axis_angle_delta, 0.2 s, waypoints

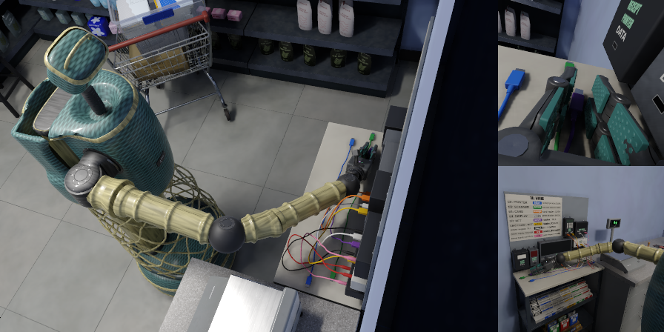R 920 325 33, 15 94 -32, 99 -16 0, 22. Base. Camera 1036 -681 1503, -31 46 -83, 92 35 -15

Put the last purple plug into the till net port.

position: 0.0 0.0 -0.4; rotation: -0.60 -0.15 -0.78 0.2; gripper: 2.2
base: 0.0 0.0 0.0
